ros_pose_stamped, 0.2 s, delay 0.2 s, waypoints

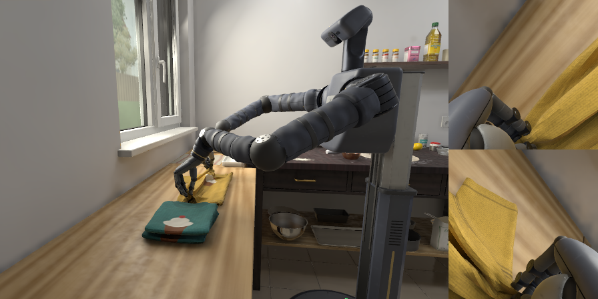R 619 -253 897, -13 -23 -96, 99 -3 -13, 1, tips 14 37 125, 21 52 126, 1 52 127, -13 47 122, -28 49 110. L 627 110 889, -12 19 -98, -99 3 12, 0, tips 15 -38 125, 22 -53 126, 5 -51 127, -13 -47 122, -28 -49 109. Base. Camera 377 980 1206, 13 -98 -17, -99 -13 0
right_pose: {position: {x: 0.6185, y: -0.2533, z: 0.8966}, orientation: {x: 0.705, y: 0.697, z: -0.130, w: 0.035}}
right_gripper: {position: 0.0006}
right_thumb: {thumb_x: 0.0143, thumb_y: 0.0365, thumb_z: 0.1254}
right_index: {index_x: 0.0214, index_y: 0.0523, index_z: 0.1262}
right_middle: {middle_x: 0.0011, middle_y: 0.0520, middle_z: 0.1267}
right_ring: {ring_x: -0.0128, ring_y: 0.0474, ring_z: 0.1216}
right_little: {little_x: -0.0281, little_y: 0.0493, little_z: 0.1095}
left_pose: {position: {x: 0.6274, y: 0.1104, z: 0.8890}, orientation: {x: -0.689, y: 0.716, z: 0.109, w: 0.022}}
left_gripper: {position: 0.0000}
left_thumb: {thumb_x: 0.0154, thumb_y: -0.0382, thumb_z: 0.1253}
left_index: {index_x: 0.0219, index_y: -0.0531, index_z: 0.1262}
left_middle: {middle_x: 0.0048, middle_y: -0.0508, middle_z: 0.1274}
left_ring: {ring_x: -0.0126, ring_y: -0.0468, ring_z: 0.1220}
left_little: {little_x: -0.0278, little_y: -0.0489, little_z: 0.1091}
base: {forward: 0.0000, left: 0.0000, turn_left: 0.000}

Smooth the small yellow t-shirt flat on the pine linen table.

right_pose: {position: {x: 0.5990, y: -0.2550, z: 0.9192}, orientation: {x: 0.704, y: 0.688, z: -0.173, w: 0.003}}
right_gripper: {position: 0.0000}
right_thumb: {thumb_x: 0.0206, thumb_y: 0.0777, thumb_z: 0.1027}
right_index: {index_x: 0.0183, index_y: 0.0266, index_z: 0.1133}
right_middle: {middle_x: 0.0049, middle_y: 0.0384, middle_z: 0.1192}
right_ring: {ring_x: -0.0128, ring_y: 0.0473, ring_z: 0.1216}
right_little: {little_x: -0.0279, little_y: 0.0498, little_z: 0.1095}
left_pose: {position: {x: 0.6158, y: 0.1133, z: 0.9038}, orientation: {x: -0.672, y: 0.727, z: 0.139, w: -0.023}}
left_thumb: {thumb_x: 0.0206, thumb_y: -0.0791, thumb_z: 0.1028}
left_index: {index_x: 0.0187, index_y: -0.0304, index_z: 0.1151}
left_middle: {middle_x: 0.0050, middle_y: -0.0357, middle_z: 0.1191}
left_ring: {ring_x: -0.0126, ring_y: -0.0467, ring_z: 0.1220}
left_little: {little_x: -0.0277, little_y: -0.0498, little_z: 0.1091}
base: {forward: -0.0001, left: 0.0000, turn_left: 0.001}
